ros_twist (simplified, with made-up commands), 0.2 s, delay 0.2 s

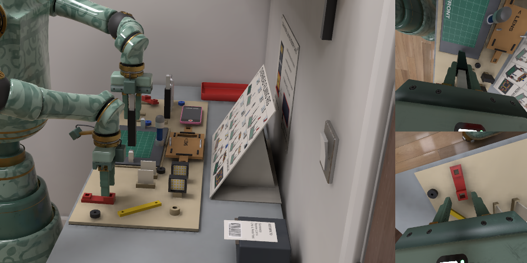R 400 -334 58, 0 0 -100, 3 100 0, 47. L 427 -106 167, 0 0 -100, 100 0 0, 21. Base. Camera 656 -1549 741, -3 92 -39, 100 5 4

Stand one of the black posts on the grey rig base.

right_twist: {linear: {x: 0.002, y: 0.004, z: 0.002}, angular: {x: 0.00, y: 0.00, z: 0.00}}
right_gripper: {position: 0.047}
left_twist: {linear: {x: 0.000, y: 0.000, z: 0.000}, angular: {x: 0.00, y: 0.00, z: 0.00}}
left_gripper: {position: 0.000}
cmd_vel: {linear: {x: 0.000, y: 0.000}, angular: {z: 0.00}}
